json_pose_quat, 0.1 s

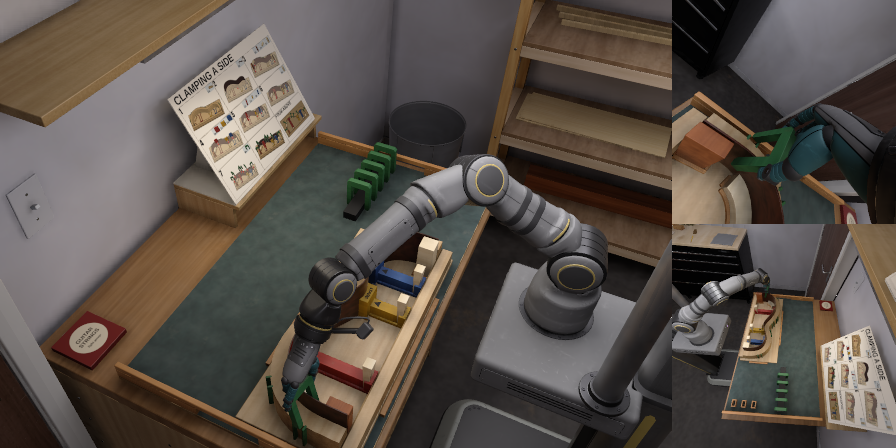R 428 428 153, 4 1 -100, 14 99 2, 40, tips 14 4 105, 14 74 106, 5 38 53. Base. Camera 125 910 1105, 31 -65 -69, -90 -44 1
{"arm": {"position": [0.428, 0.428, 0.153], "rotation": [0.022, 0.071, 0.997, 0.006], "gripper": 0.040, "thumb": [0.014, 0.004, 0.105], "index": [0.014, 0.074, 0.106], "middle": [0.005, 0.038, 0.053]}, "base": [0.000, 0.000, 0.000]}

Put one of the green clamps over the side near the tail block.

{"arm": {"position": [0.432, 0.427, 0.149], "rotation": [0.028, 0.071, 0.997, 0.004], "gripper": 0.025, "thumb": [0.016, 0.033, 0.101], "index": [0.015, 0.046, 0.102], "middle": [0.005, 0.038, 0.052]}}
